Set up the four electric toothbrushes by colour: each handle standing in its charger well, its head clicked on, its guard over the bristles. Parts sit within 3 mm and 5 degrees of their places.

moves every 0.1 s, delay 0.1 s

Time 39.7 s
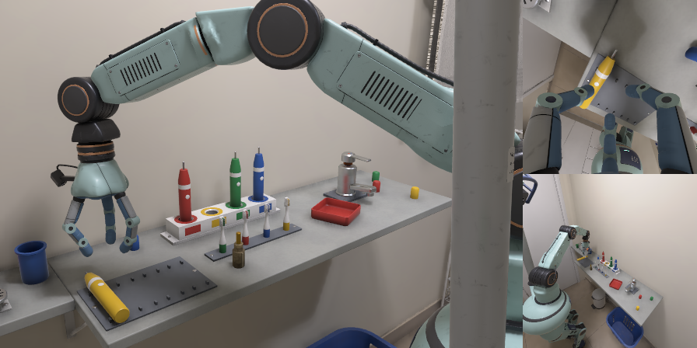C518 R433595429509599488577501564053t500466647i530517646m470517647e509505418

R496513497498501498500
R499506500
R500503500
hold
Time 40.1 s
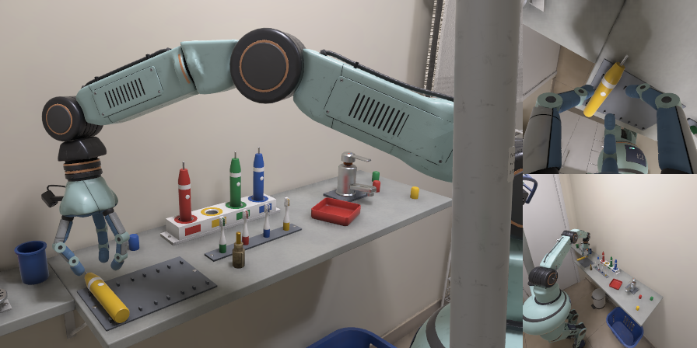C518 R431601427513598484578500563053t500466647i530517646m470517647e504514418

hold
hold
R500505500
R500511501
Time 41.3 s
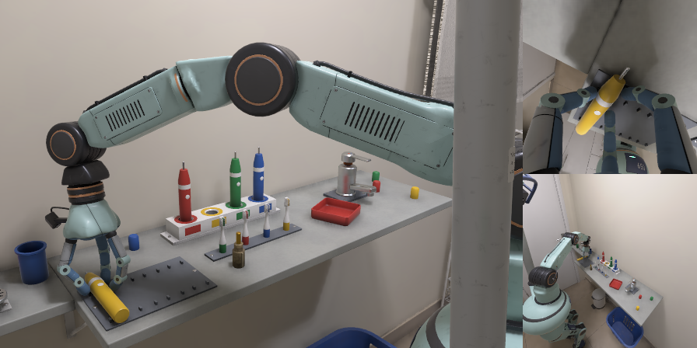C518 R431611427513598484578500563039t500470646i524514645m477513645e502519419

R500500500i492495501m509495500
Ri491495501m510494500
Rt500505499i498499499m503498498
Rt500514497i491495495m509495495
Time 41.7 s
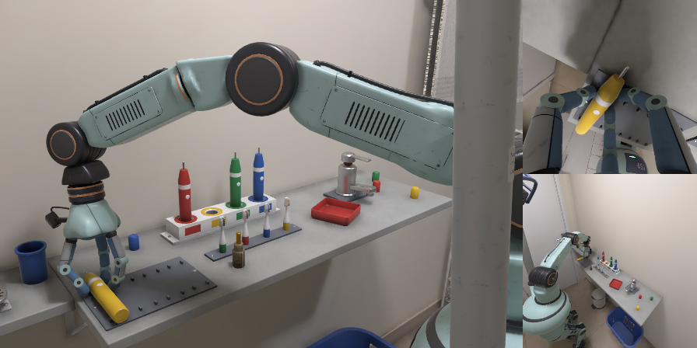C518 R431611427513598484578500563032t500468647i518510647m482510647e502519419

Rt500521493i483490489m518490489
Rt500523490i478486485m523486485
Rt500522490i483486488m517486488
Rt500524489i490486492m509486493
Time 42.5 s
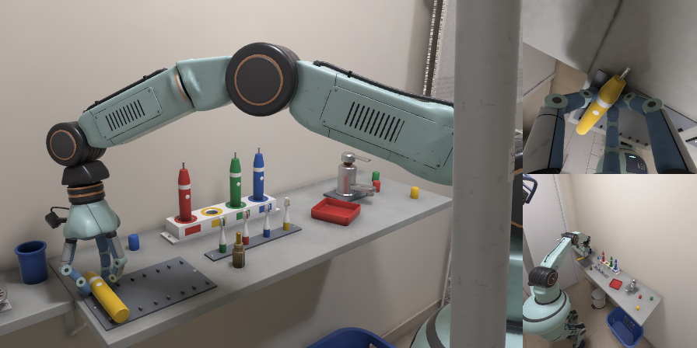C518 R431611427513598484578500563018t500473646i508510642m494509642e502519419

R501487501500499501500i493485493m505485494
R504478504501499505500
R507471508503499508500
R512468513505498511500t500525488i495484493m504484494
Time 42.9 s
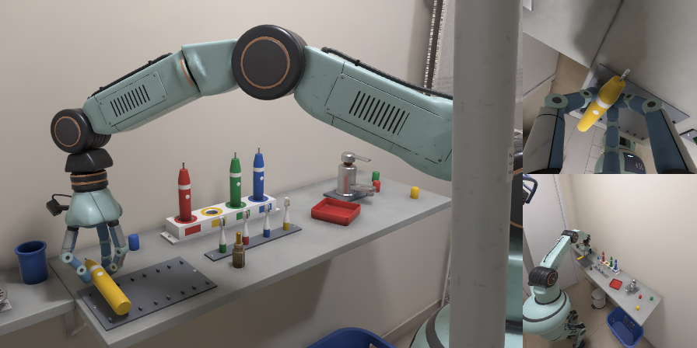C518 R431606428510598485577502564017t500473646i507509642m494509642e505513419

R517469517506498513500
R521472520507498515500
R523476522509498515500i496484494m503484495
R524479523509498515500
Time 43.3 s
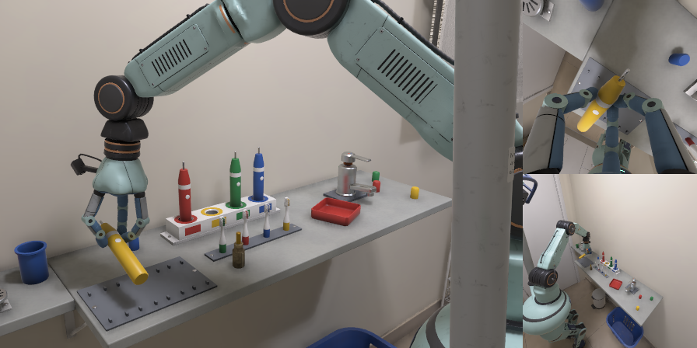C518 R439592437487599495573513567017t500473646i508509642m493509642e519491420

R523481523509499515500i497484495m502483495
R523482523510499514500
R523482524511499514500t500526487i497484494m501483495
R522484524511500514500
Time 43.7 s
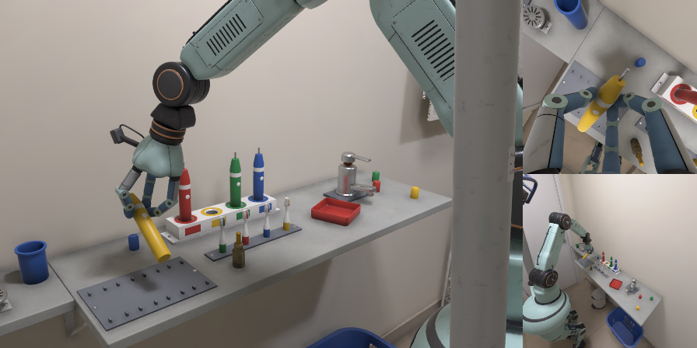C518 R447584447467594506568519570018t500473646i508509642m493509642e536476419

R522485524511500513500i498484494m500483495
R521485525512500512500
R521486525513501512500i499483495m499483496
R521487526513501512500
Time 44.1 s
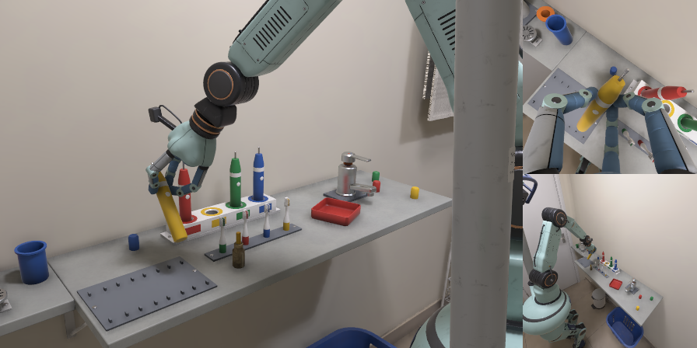C518 R456576459446581523563521574018t500472646i508509642m493508642e549468418

R521488527513501512500
R521488528514501511500
R521489529514502510500
R520490530514503510500
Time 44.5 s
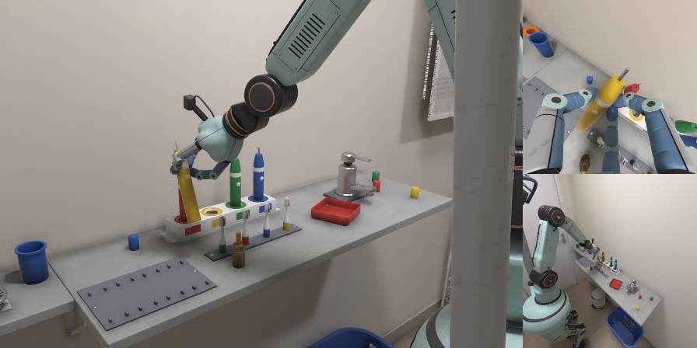C518 R465570471433564538561517578018t500472646i508508642m493508642e556465418

R520491531515503510500
R518494531516503509500t500527486i500483495m499484496
R515497533516503508500
R510502532515503507500
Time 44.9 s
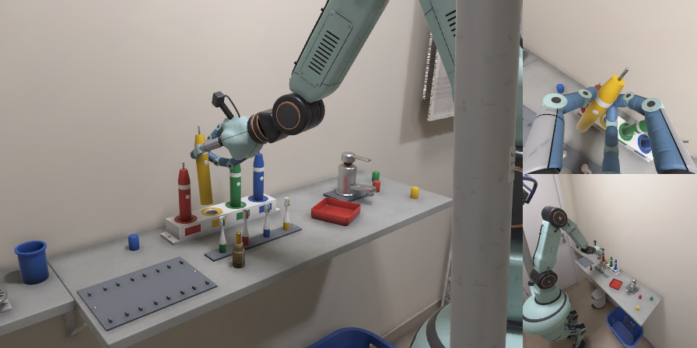C518 R472566486427543553562509578018t500472646i508508642m493508642e557466422

R507509530514503507500
R504515523511502506500
R501518515507501504500
R500515508504500502500
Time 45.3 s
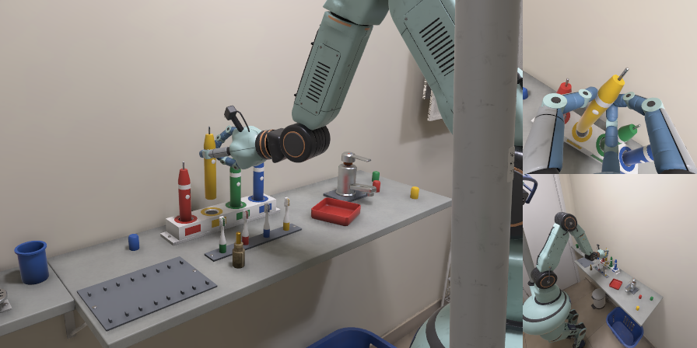C518 R475569497425527561563502577018t500472646i508508642m493508642e550473433

R500510503
R500505500
R500503500
hold
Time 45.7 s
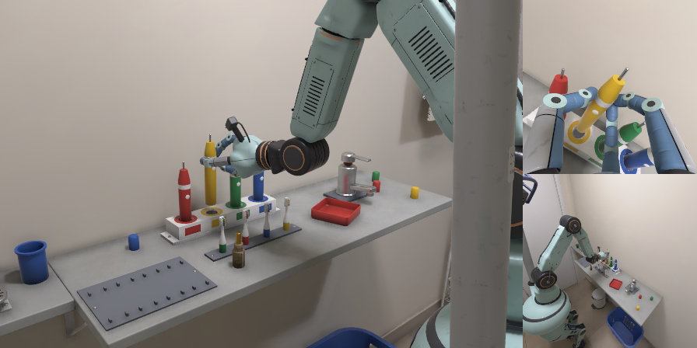C518 R475574499425524562563501577018t500472646i508508642m493508642e546478438

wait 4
R500500499
hold
hold
hold
R500501500500502500500
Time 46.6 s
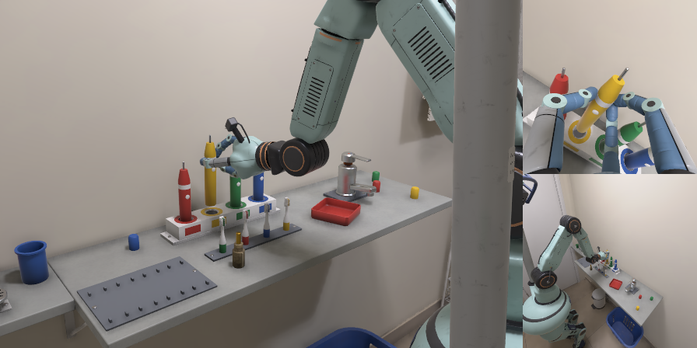C518 R475574499425524562563501577018t500472646i508508642m493508642e546478438

R500502499500503500500
R500505499499503499500
R501509499499504499500
R501512499
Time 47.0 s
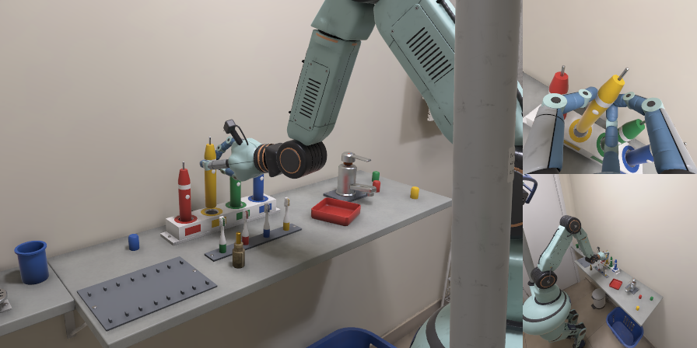C518 R475576499427524564566501575018t500472646i508508642m493508642e544479437

R500515499499502500500
R500517500
R500519500
R500515501
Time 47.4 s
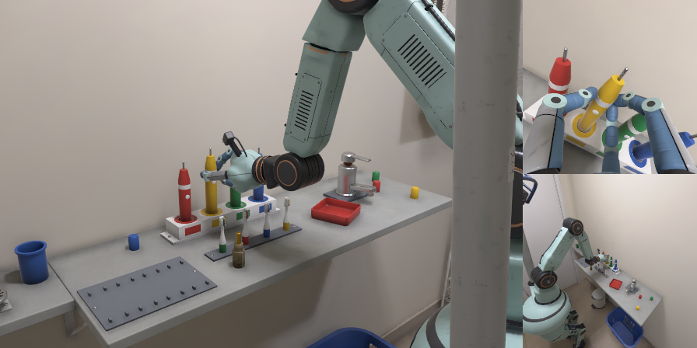C518 R475583498429525566569501573018t500472646i508508642m493508642e540483440

R500510500
R501506499
R500502500
hold
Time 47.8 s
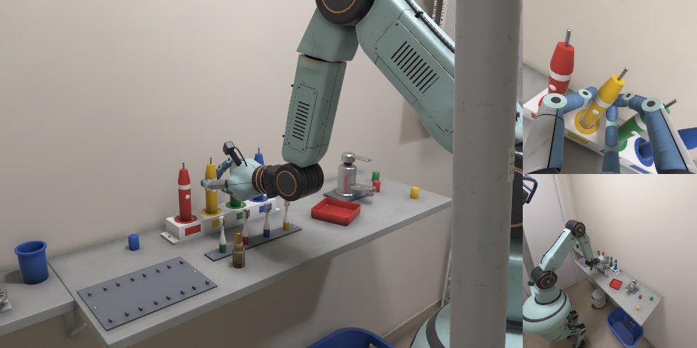C518 R475587499429525566569501573018t500472646i509508642m493508642e538487442

hold
Rt500521491i497491497m501491498
Rt500507497i500496499m500496499
Rt500499500i501500500m499500500
Rt500497500i503501500m497501500
Rt500496500i505502500m495502500
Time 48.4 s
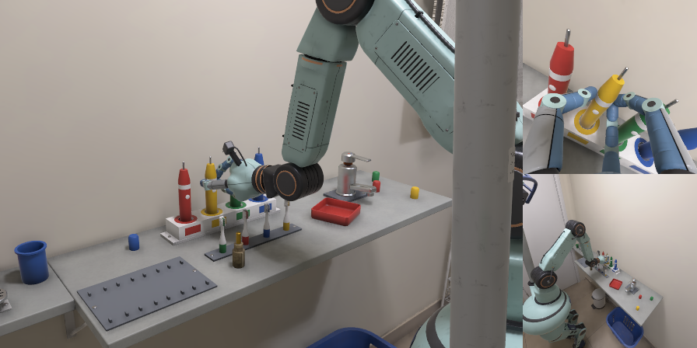C518 R475587499429525566569501573020t500470647i509509643m493509642e538487442

Rt500493500i516507503m482507503
Ri516506503m481507504
Rt500500499m486505503
Rt500505500i506502502
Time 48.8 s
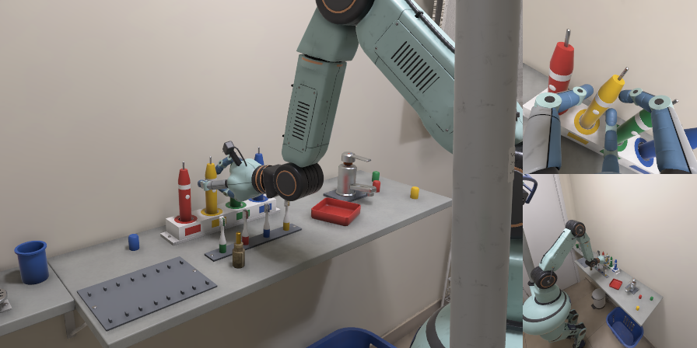C518 R475587499429525566569501573042t500463647i521514645m479514645e538487442

Ri503501501
Rm499500501
Rm499500501
hold
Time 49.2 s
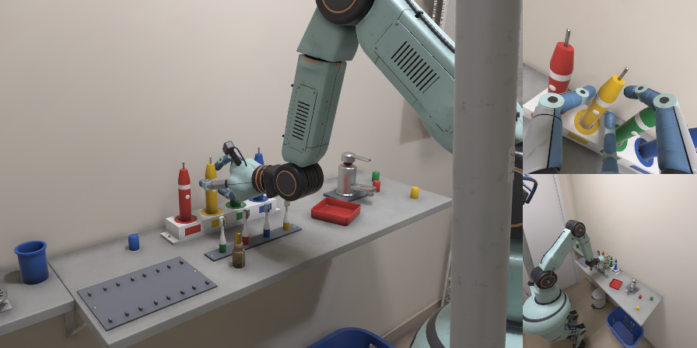C518 R475587499429525566569501573048t500468647i527516646m472516647e538487442

R501500499t500505500i496497500m504497500
R503498495
R506495491500500499500t500505500m505497500
R509492486499500497500t500502499i498499499m503499499
R511492483497499495500t500509497i489494496m511494496
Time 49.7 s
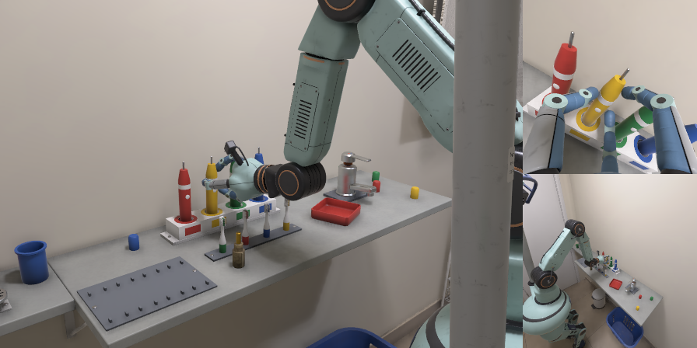C518 R476586497430526566569501573039t500473647i524514646m476514647e538485441

R510492484495498492500t500503499i496498499m504498499
R509493486493498489500t500508497i491495496m510494496
R508494488491497487500t500496502i504502502m495502502
R507496489491496486500t500496502
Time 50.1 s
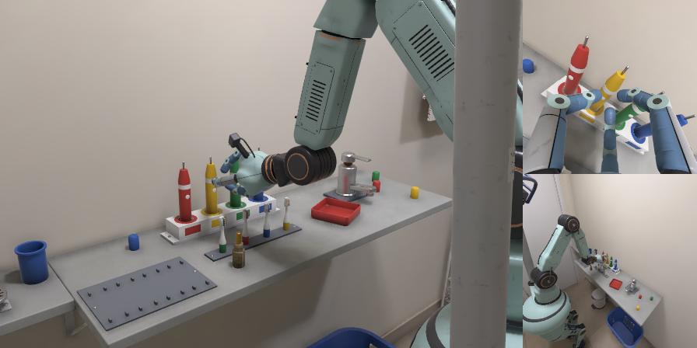C518 R481583491431535563567498574026t500478645i518510644m483510645e545476434

R507497490491496485500
R506497491491496485500
R506497491490496485500
R506498491490496485500m500501500
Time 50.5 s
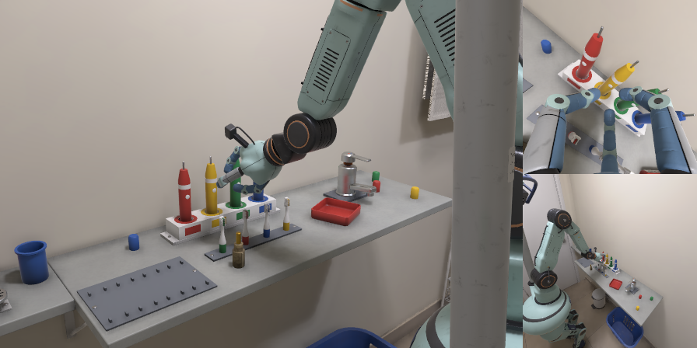C518 R485582485439560553561493579033t500475646i521512646m478512646e555468425

R506499490491495485500
R506500491491495485500
R506501492491496486500
R506501492490496486500
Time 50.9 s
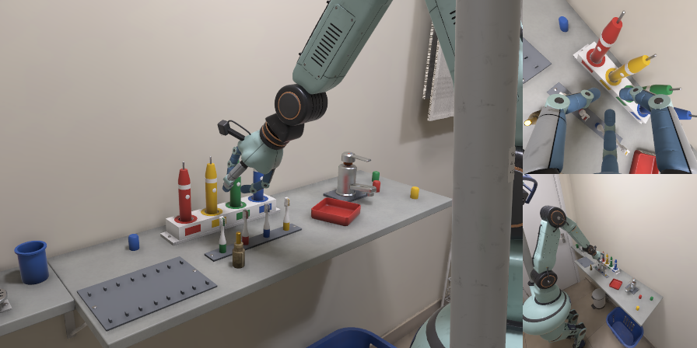C518 R488582481452578540554490584034t500475646i521512646m478513646e560464421

R505501493490495486500
R504502493490495486500
R504504494490496486500
R503506495490496486500
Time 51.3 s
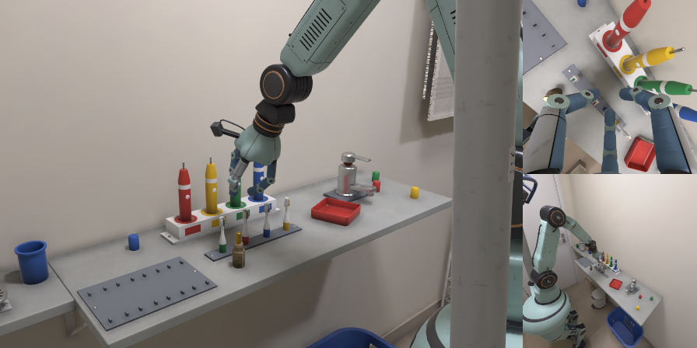C518 R491583477468591525546491589034t500475646i521512646m478513646e559465421

R503507496490496486500
R502508497491496487500
R501510498492496489500
R500511498494497491500
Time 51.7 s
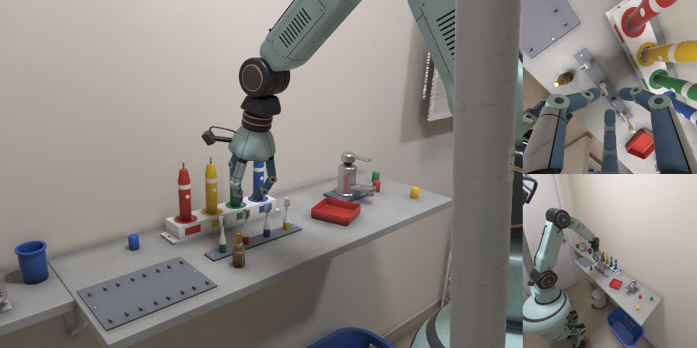C518 R493586475487599511539495592034t500475646i521512646m478513646e553469425

R500510499496499495500
R500508500498500497500
R501505500499500499500
hold
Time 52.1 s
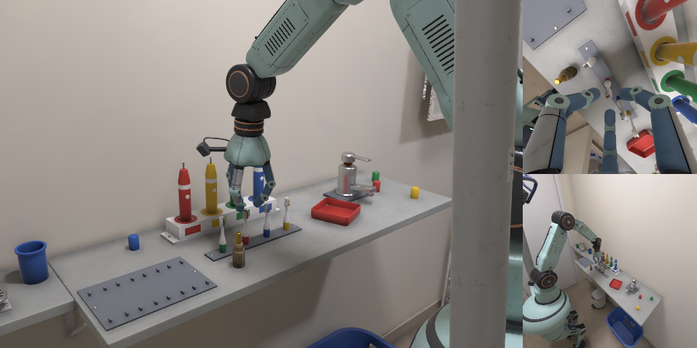C518 R493590475497600504536497593034t500475646i521512646m478513646e548472429

R500501500
hold
hold
hold
R500505500
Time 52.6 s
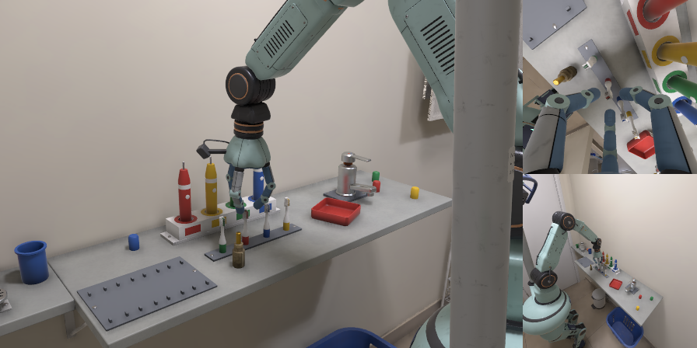C518 R493591474496600504536498593034t500475646i521512646m478513646e548473430

R500511500t500506500i496498500m504497500
R500519500t500511500i491495500m510494500
R499526500t500502500i499500500m501499500
R500529500t500505498i494496497m506496497
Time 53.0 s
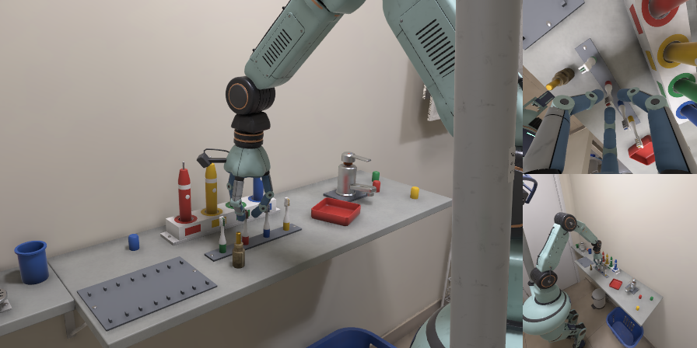C518 R493596474496600504536498593024t500481647i518510646m482510647e546475431

R500527500t500504500i496498500m504498500
R500521500t500504501i498499501m503499501
R500514500t500502501i499499502m502499502
R500507500t500502499i498499499m502498499
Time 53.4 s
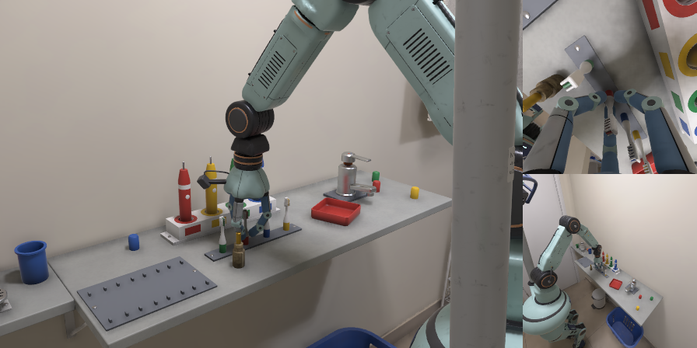C518 R493608474497600504536498593015t500486647i514508646m487508647e541480435

Rt500506497i492496496m508495496
Ri494497497m507496496
Rt500504498m506497497
Rt500506497i495497497m507496496
